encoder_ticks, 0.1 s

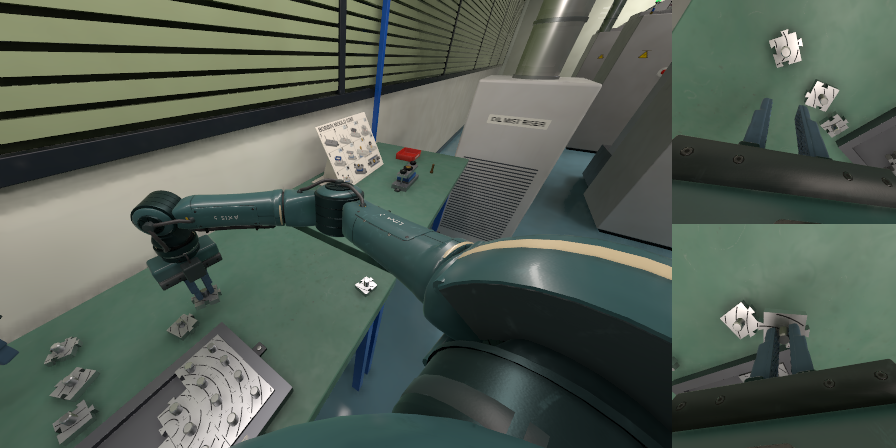R joints 80 13 -82 72 -101 92 52, 527 -32 78, 1 0 -100, 12 -99 0, 13. L joints 100 35 -111 67 -76 80 -10, 580 262 110, 0 0 -100, -64 -77 0, 28. Torso joints 402. Base. Camera 96 -56 495, 62 -52 -59, -64 -77 0
2963,2195,1110,2871,901,3093,2637,13,3187,2444,788,2808,1182,2955,1932,28,402,0,0,2048

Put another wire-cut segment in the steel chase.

2962,2173,1103,2958,904,3106,2652,0,3187,2445,787,2809,1181,2954,1932,28,402,0,0,2048
